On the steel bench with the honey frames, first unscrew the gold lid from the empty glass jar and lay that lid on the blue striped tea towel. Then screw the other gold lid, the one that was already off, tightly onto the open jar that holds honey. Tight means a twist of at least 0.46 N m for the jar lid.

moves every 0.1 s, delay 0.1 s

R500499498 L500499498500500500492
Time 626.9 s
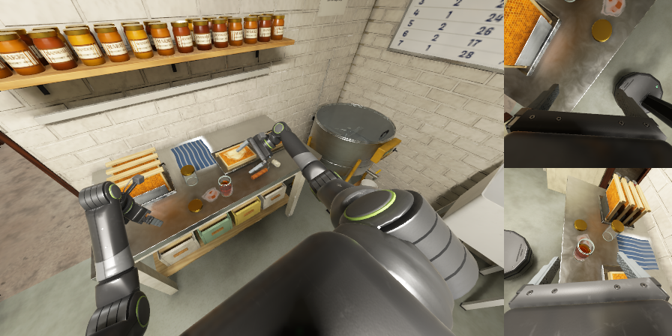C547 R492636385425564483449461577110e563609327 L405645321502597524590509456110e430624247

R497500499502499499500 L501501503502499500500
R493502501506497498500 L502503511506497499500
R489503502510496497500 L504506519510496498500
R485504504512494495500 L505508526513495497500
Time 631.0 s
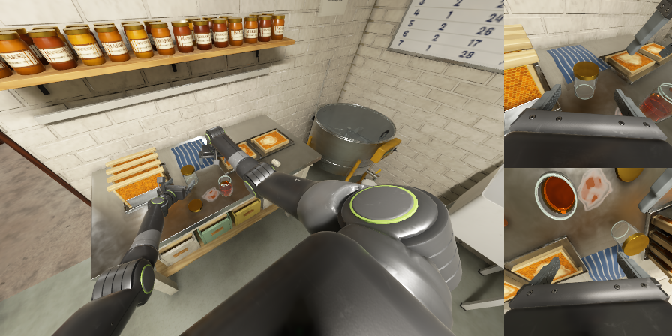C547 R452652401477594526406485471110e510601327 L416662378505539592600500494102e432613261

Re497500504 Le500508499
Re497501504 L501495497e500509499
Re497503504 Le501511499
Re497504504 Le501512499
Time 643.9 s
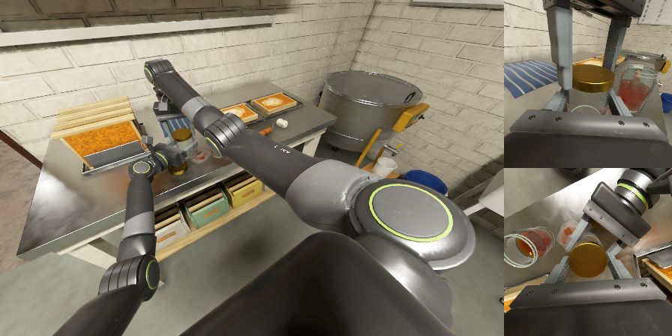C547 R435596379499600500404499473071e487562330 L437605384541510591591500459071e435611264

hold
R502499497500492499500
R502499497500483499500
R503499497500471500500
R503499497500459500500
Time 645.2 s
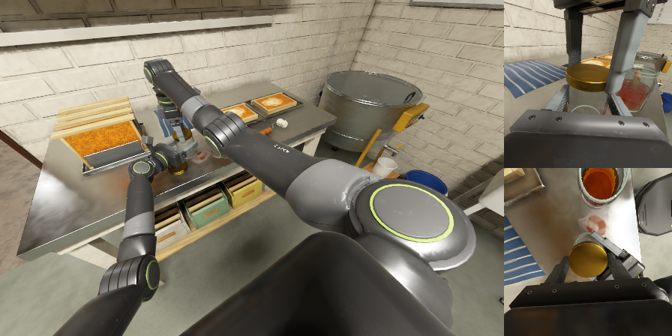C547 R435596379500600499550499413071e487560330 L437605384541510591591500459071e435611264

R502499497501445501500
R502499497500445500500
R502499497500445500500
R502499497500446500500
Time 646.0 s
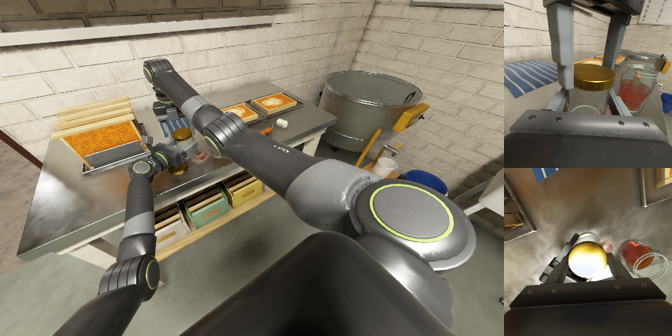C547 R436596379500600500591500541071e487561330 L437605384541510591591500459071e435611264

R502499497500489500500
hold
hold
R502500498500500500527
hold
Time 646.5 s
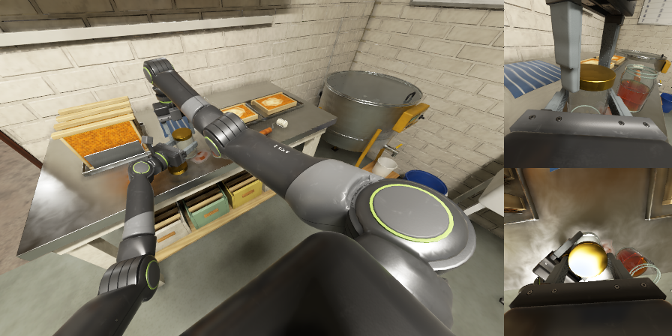C547 R436596379500600500587500550071e487561330 L437605384541510591591500459071e435611264

hold
hold
hold
hold
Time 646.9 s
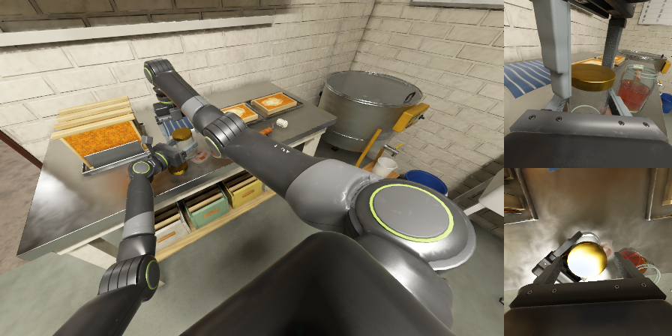C547 R436596379500600500587500550098e487561330 L437604384541510591591500459071e435611264

R501497497
R500488498501500501500
R500478501502500501500
R505474509507501503500
R510476517512502506500
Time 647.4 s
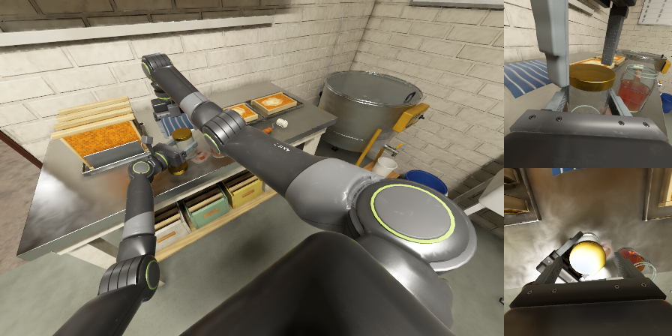C547 R436588382498600505587499549098e488558331 L437604384541510591591500459071e435611264

R515487522514503507500
R518495524515504507500 L500498499
R519499521516504508500 L496496502499498500500
R520500515517503508512 L491494505499495501500
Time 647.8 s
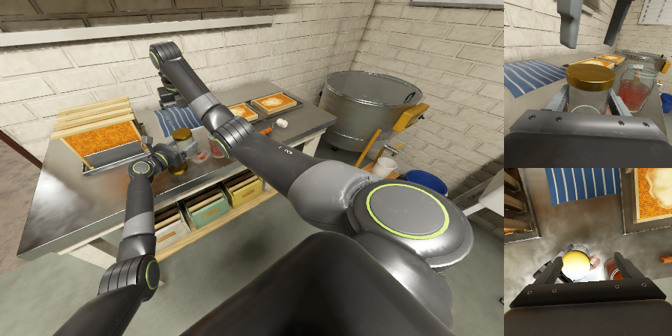C547 R442585391489596524589499545098e495571334 L437604384540510591591500459071e435611264

R523502507517503508500 L485494508499492501500
R524503499517503508500 L481497511499490500500
R526503492517502507500 L480498512499489500500
R527504486517502507500 L479498512499489501500
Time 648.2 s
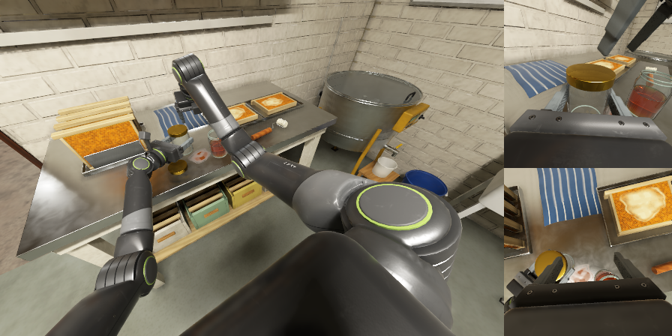C547 R453586393478583552591499540110e504592330 L429603390527513596596500473071e433608266

R528505480516502508500 L479497512500489501500
R529506478516502507500 L479497511501489500500
R525505480513502506500 L479497511502489500500
R518503484510501504500 L480499511502489500500
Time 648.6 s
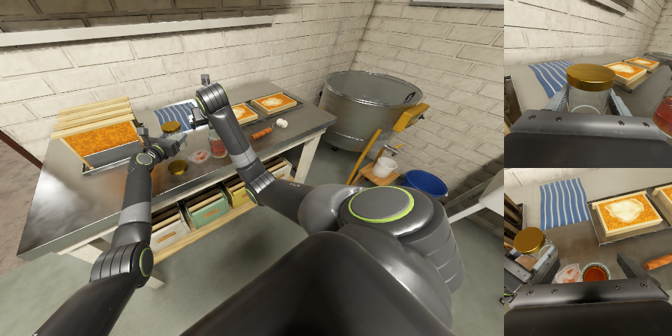C547 R464588385472567569593500538110e513612319 L420603395513512598599500487071e431603270

R509501491 L485502508501492499500
L490505504501495499500
R499500499500500500500 L495504500
hold
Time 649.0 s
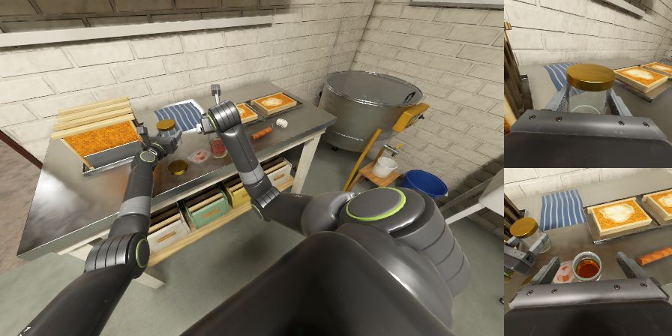C547 R468589383471562573593500537110e515615316 L415605399503510599600500497071e430600273

hold
hold
hold
hold
R498499499 L501497496
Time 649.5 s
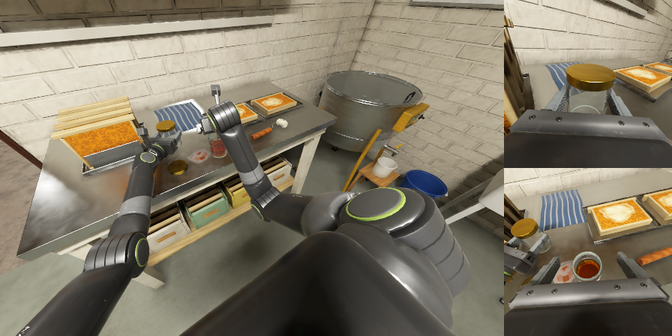C547 R468589383471562573593500537110e515615316 L414605399503510599600500498071e430600273

R498498500
hold
hold
hold
R499509499500500500492
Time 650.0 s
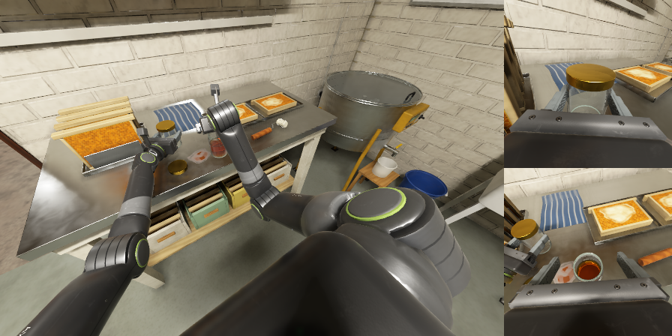C547 R467589383471562573593500537110e515615316 L415605399503510599600500497071e430600272

R498520500 L501498496
R497525501
R497526501 L501498497500499500519
R498524501
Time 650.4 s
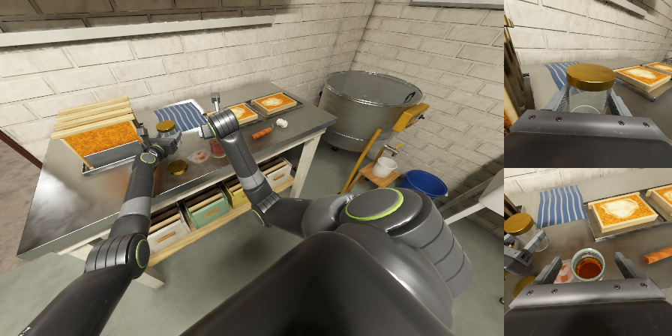C547 R466598384471562573593500537102e516620310 L415605399502510599600500498071e431600272

R498519500
R499510499
R500503499
hold
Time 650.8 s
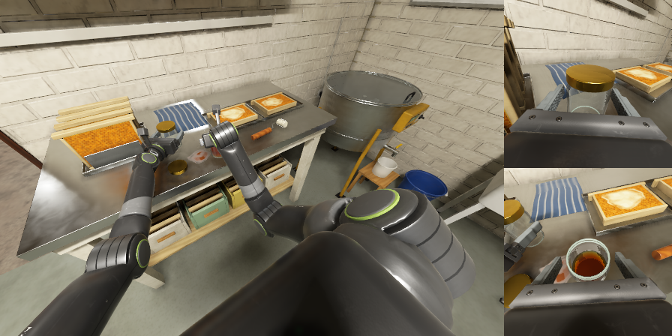C547 R466605385471562573593500537102e517623307 L415605399502510599600500498090e431600272

R500499499500500500460
R500499498500500500460
R500498498501500500460
hold
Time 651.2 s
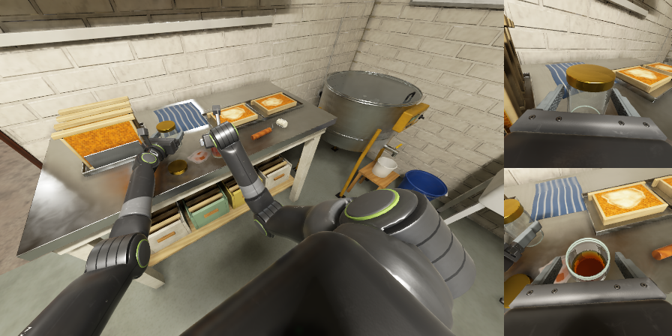C547 R466605384471562573593500537091e517623307 L415605399502510599600500498090e431600272

R500499499500500500460
R500499499500500500460
R500499499500500500490
R500499499500500500490
R500499499500500500490
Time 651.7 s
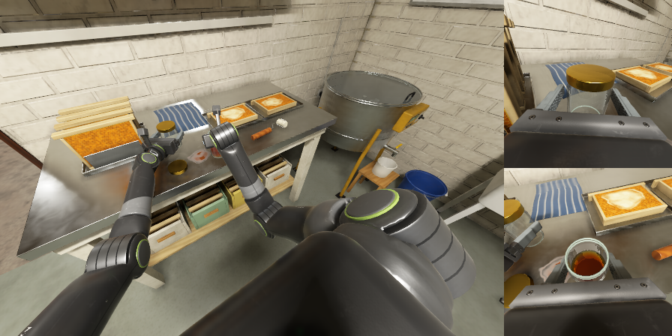C547 R466605385471562573593500537070e517623307 L415605399502510599600500498090e431600272

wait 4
R501495502500501500500 L501495486500501500500
R503491505 L502492472
R506491508 L502489460
R509494510500501500500 L502485453500501501500
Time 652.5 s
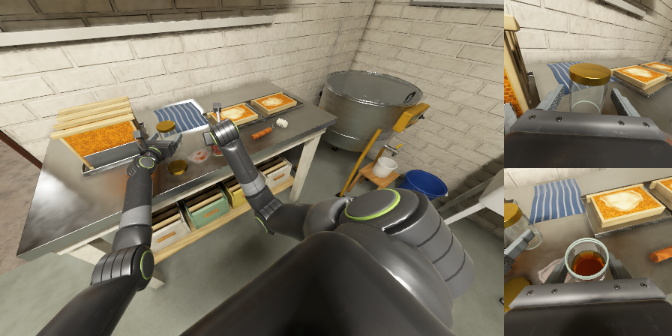C547 R468603388472562573593500536070e519621310 L415602386502511599600500498090e434610264

R511496513501502500500 L502482450498502501500
R510496514501502500500 L501480451496504501500
R509497513 L500478452494507501500
R509498513500501500500 L499477452493508502500
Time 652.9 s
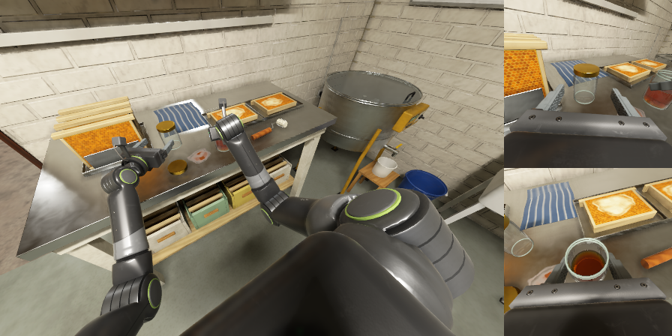C547 R471603394473562574594500534070e524619316 L415595368508517598600501492090e435620254

R509498513500502500500 L499476452493509502500
R509499512 L499476452494510501500
R507502508501501500500 L499476452494510501500
R504506504 L500475451494510501500
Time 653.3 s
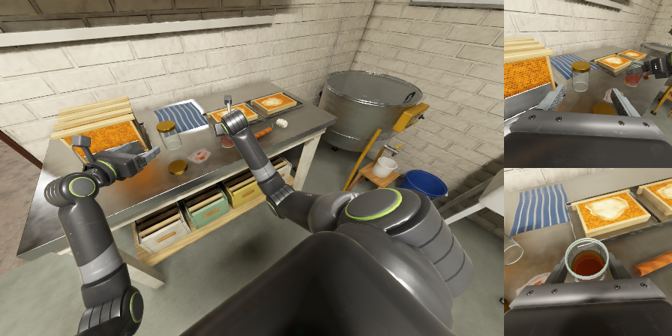C547 R475604399475562574595500533070e528617320 L414585347520527594598502479090e423622247

R502504500 L500475451494510501500
R501500499500500500528 L499476452495510501500
L499476454495510501500
L500478458496510501500
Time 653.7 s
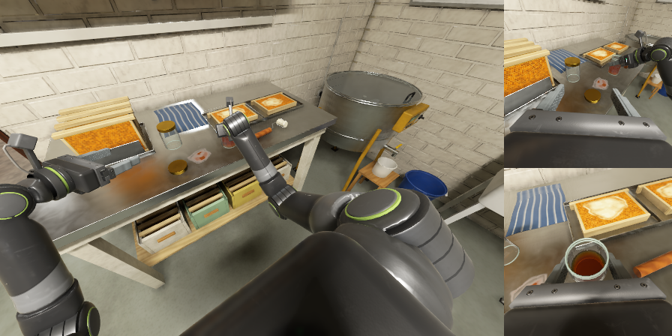C547 R476605400475562575595500532072e529618320 L414575327532534588594501466090e403617239

L501483467497508500500
L501487476498506500500
L501492487499504500500
hold
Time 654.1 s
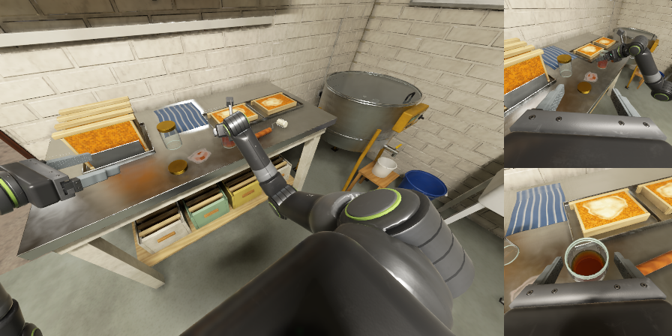C547 R476605400475562574595500532098e529618320 L414570317539537584591500458090e390611232

L501499499
hold
hold
hold
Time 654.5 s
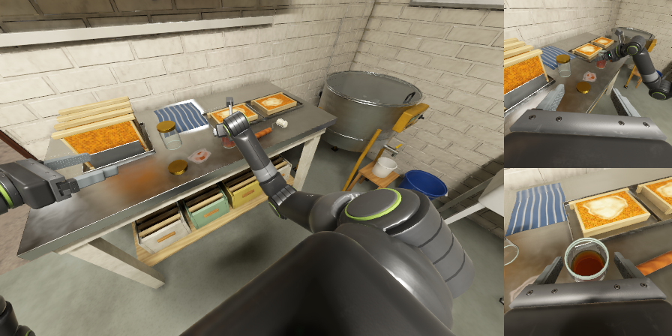C547 R476605400475562574595500532098e529618320 L414569316540537584590500457090e390611232

L500499500
L500500501
hold
hold
R501487499501500501500
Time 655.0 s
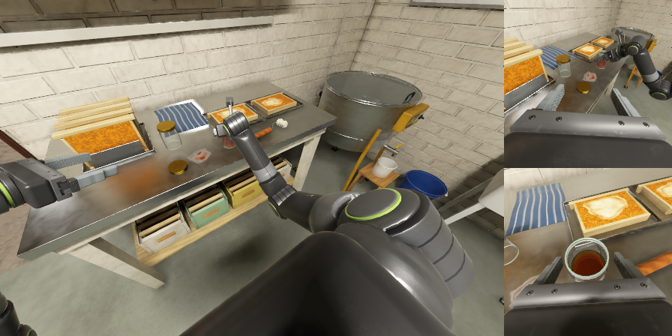C547 R476605400475562574595500532098e529618320 L413570317540537584590500457090e390611232

R501474499503499502500
R499463498504498502500
R494460496504498502500
R479468493505496503500
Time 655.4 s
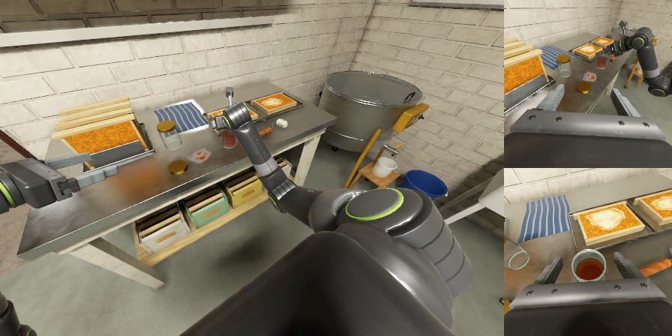C547 R474591400471557577594501534098e528613325 L413570317540537584590500457090e390611232

R463482490507495503500
R456491488507495503500
R454495487507495503500
R454496487507495503500
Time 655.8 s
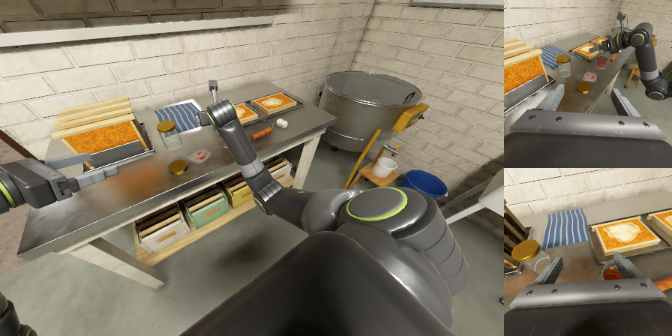C547 R456586395463548579591501542098e513613318 L413570317540537584591500457090e390611232

R455498487507495502500 L501499499
R456499487507494502500
R456500486506494503500
R458501486505495503500
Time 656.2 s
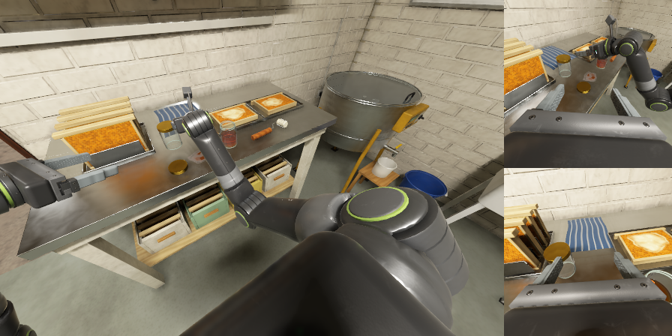C547 R436586390455539580587499549098e500613308 L413570317540537584590500457090e390611232

R461502487504496503500
R469502489503496503500
R479501492502497502500
R490500496 L502499500
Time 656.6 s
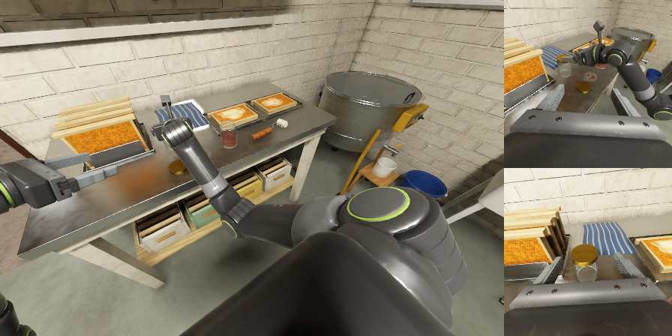C547 R421587385449533580584500554098e493611302 L413570317540537584591500457090e391611232

R498500498
hold
hold
hold
hold
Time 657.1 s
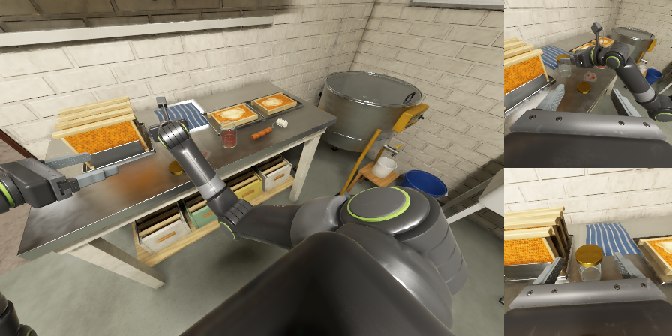C547 R421587385449533579584500554098e493611301 L413570317540537584590500457090e391611232

R502499500
R503500501
hold
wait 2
R498503506501500500496
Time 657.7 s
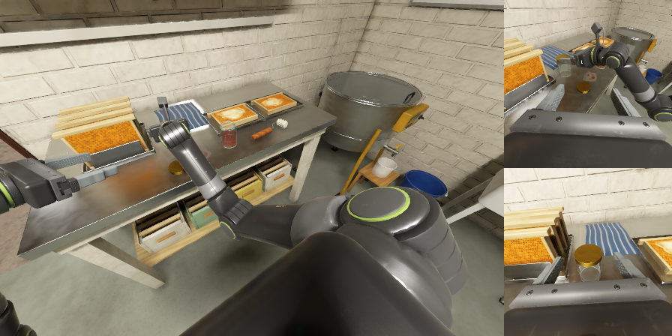C547 R421587385449533579584500554098e493611301 L413570317540537584590500457090e390611232

R493508514
R491511518
R490511518
R492510516
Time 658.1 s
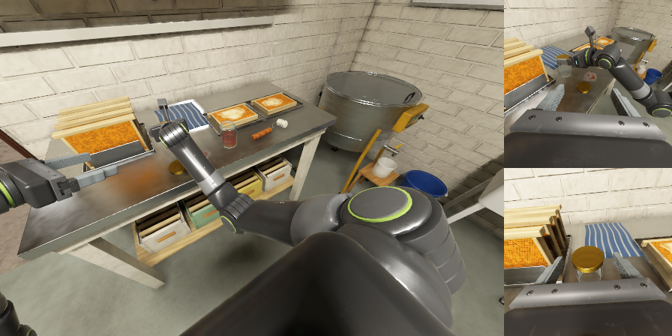C547 R417592393449533580584499554094e493608306 L413570317540537584591500457090e391611232

R494507512
R497503506
hold
R502499500500500501497
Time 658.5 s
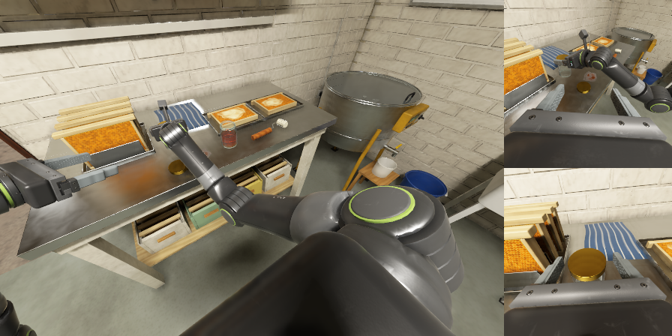C547 R415594396449533580584499554094e493606309 L413570317540537584590500457090e391611232

hold
hold
hold
R501499499500500500496
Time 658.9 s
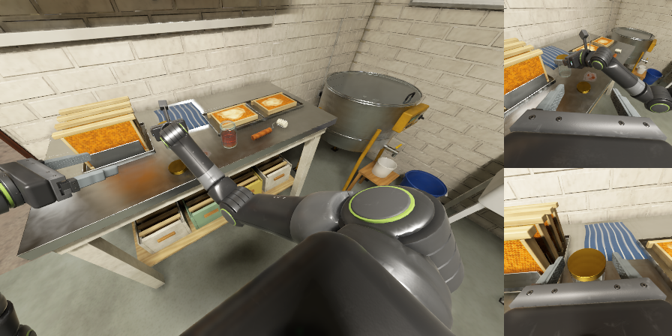C547 R415594396449532580584500554087e493606309 L413570317540537584590500457090e390611232

hold
R501499499500500500496
hold
R502499500500500500496
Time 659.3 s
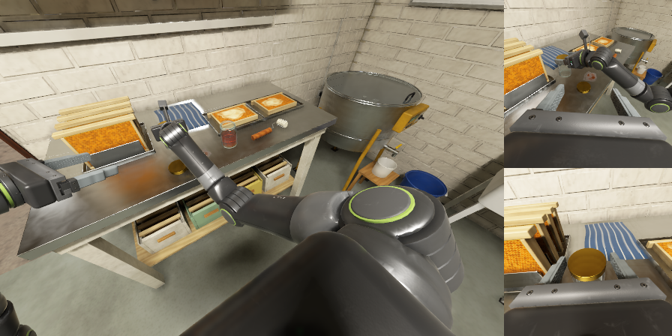C547 R415594396449533580584500554083e493606309 L413570317540537584590500457090e390611232

hold
R502499499500500500496
hold
R501499499500500500496
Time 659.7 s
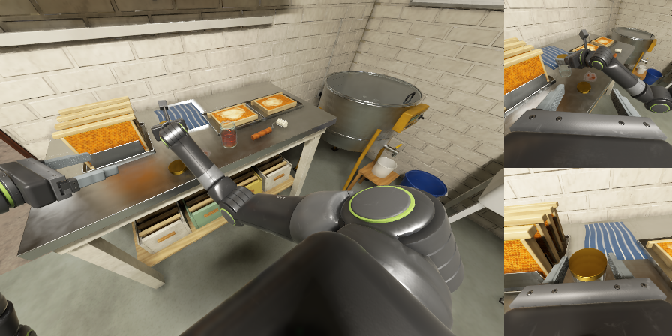C547 R415594396449533580584500554075e493606309 L413570317540537584590500457090e390611232

hold
R502499500500499500496
R502499500
hold
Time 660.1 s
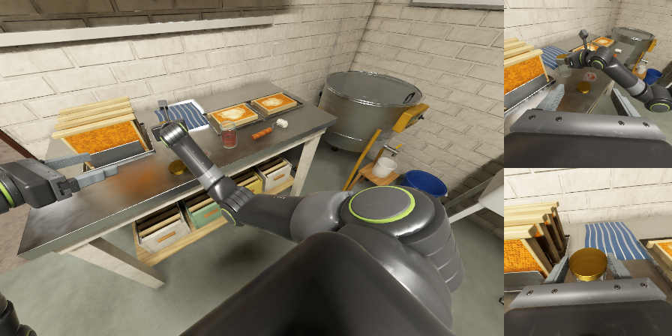C547 R415594396449533579584500554072e494606309 L413570317540537584590500457090e390611232

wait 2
R501496500
R501493499
R502490499
R502487499
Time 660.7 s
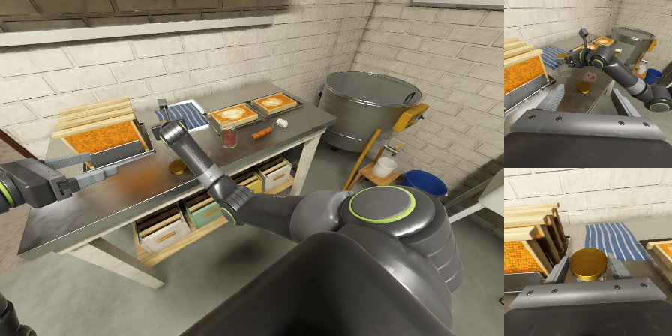C547 R415593396449533579584499554072e493606309 L413570317540537584590500457090e391611232

R502485500
R501486500
R501491499
hold
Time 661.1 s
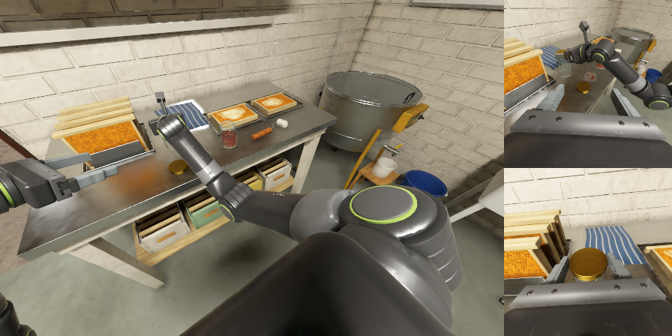C547 R415587396449533579584500554072e492603311 L413570317540537584590500457090e390611232

hold
hold
R504497509500501500500
R505495519
R507493527500501501500
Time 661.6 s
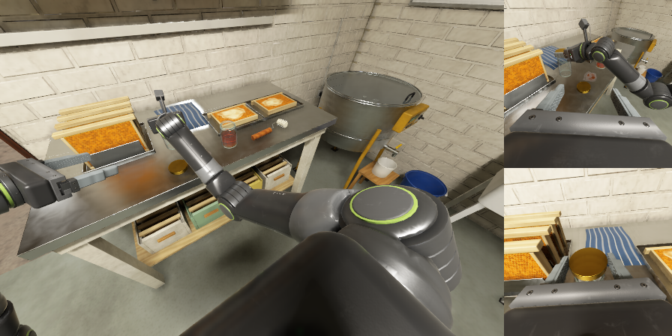C547 R415586399449533580584499554072e493601314 L413570317540537584590500457090e391611232

R508492531
R509491533500501500500
R509491534
R509491534500501500500
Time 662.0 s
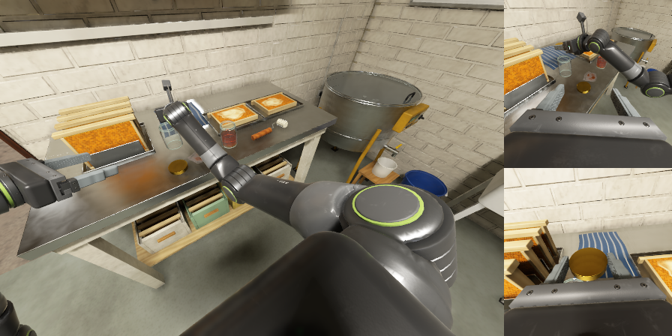C547 R418583413450533580585500553072e496592324 L413570317540537584590500457090e390611232

R509491534500502500500
R508491533
R507491532500501500500
R507492528
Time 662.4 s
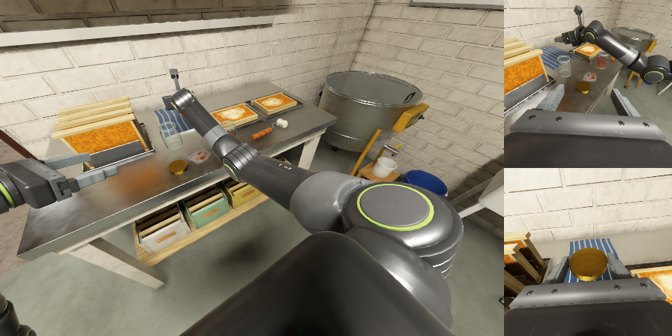C547 R421580430452533581586500551072e496577333 L413570317540537584591500457090e390611232

R507493522500501500500
R505495515
R505496509
R505497502
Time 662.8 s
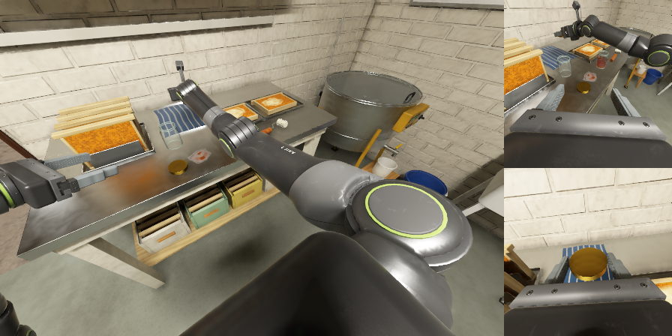C547 R422578439453533582587500550072e494560336 L413570317540537584591500457090e390611232

hold
hold
hold
hold
hold
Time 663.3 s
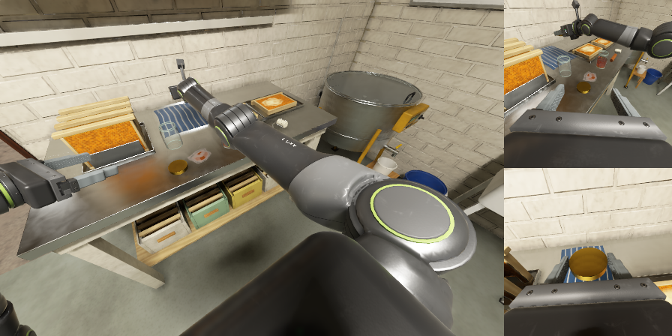C547 R422578440453533582587500550072e493558336 L413570317540537584590500457090e390611232

R503502495e499503499 L501503499e501504502
R503508495e499509499 L501509499e501510502
R504515496e499515500 L501515500e501517502
R504520497e499518500 L501520500e502521501
R504525497e498518499 L501525499e504525499
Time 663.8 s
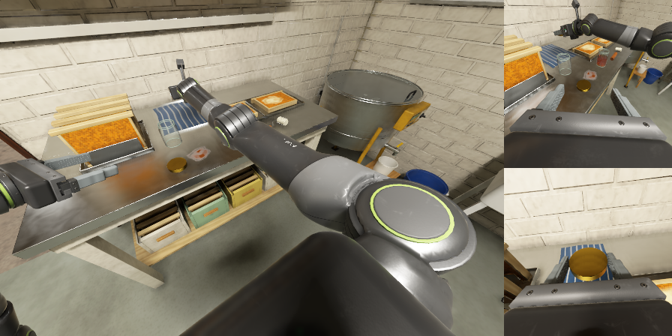C547 R422578440453533582587500550072e493558336 L413570317540537584590500457090e391611232

R504525496e498517499 L501526499e504526499
R503521495e498518499 L501522499e503523501
R503518495e499519499 L501519499e501521502
R504519496e499520500 L501520499e502522501
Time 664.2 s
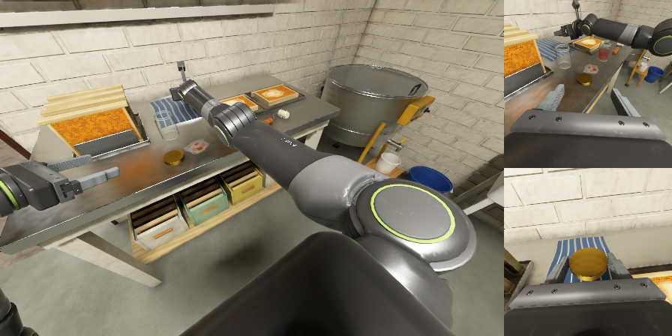C547 R422579440453533582587500550072e493558336 L413571317540537584591500457090e391613231

R504520496e499520500 L501520499e502522501
R504519496e500521500 L501519500e501521502
R503519496e499521500 L501519500e501521502
R504520496e499521500 L501520499e501522502
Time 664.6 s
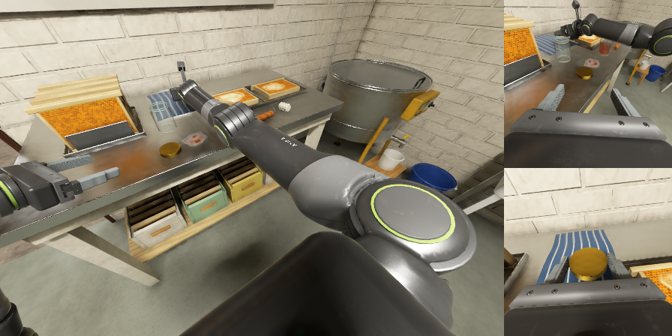C547 R422579440453533582587500550072e493558336 L413571317540537584591500457090e391613231

R503520496e499521500 L501521499e502522501
R503518496e500521500 L501519499e501521502
R503514496e501524500 L501515499e499518504
R504508496e501518500 L501509499e498512504
